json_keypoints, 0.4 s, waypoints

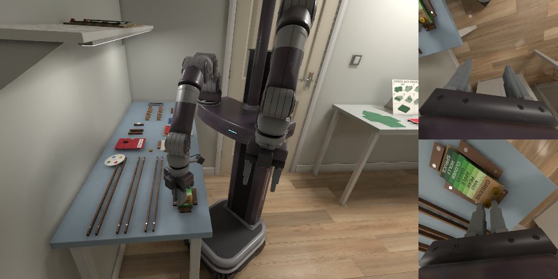R 455 118 46, -1 0 -100, -15 99 0, 14. L 349 349 220, 1 0 -100, -49 87 -1, 62. Base. Camera 765 575 586, -61 -64 -48, -74 67 6
{"right": {"points": [456.6, 118.8, 166.1, 458.1, 101.6, 46.2, 452.9, 135.3, 46.1]}, "left": {"points": [348.0, 348.8, 339.8, 329.0, 384.7, 219.6, 369.3, 312.8, 220.0]}, "base": [0.0, 0.0, 0.000]}

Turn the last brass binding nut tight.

{"right": {"points": [453.2, 110.2, 166.1, 441.6, 100.0, 46.2, 462.7, 119.7, 46.0]}, "left": {"points": [347.9, 348.6, 339.8, 329.0, 384.7, 219.6, 369.2, 312.7, 220.0]}, "base": [-0.1, -0.2, 0.000]}
